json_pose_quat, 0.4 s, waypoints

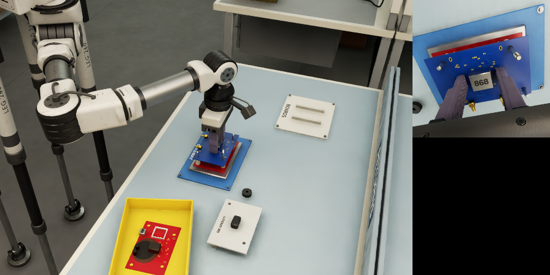R 695 82 56, -1 0 -100, 28 -96 0, 41. Base. Camera 1214 -689 837, -45 63 -63, 81 59 1
{"arm": {"position": [0.695, 0.082, 0.056], "rotation": [0.000, 0.990, 0.139, -0.003], "gripper": 0.041}, "base": [0.000, 0.000, 0.000]}

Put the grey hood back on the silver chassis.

{"arm": {"position": [0.709, 0.068, 0.089], "gripper": 0.044}}
